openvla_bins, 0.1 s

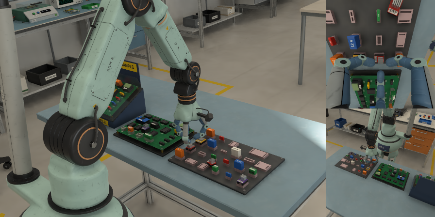R 91 109 1382, 8 90 43, -96 19 -21, 28, tips 0 -22 132, 19 11 132, -19 11 133. Base. Camera 740, -9 -90 -43

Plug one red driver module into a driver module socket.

128 128 128 128 128 128 50 128 128 128 128 128 128 128 128 128 128 128 128
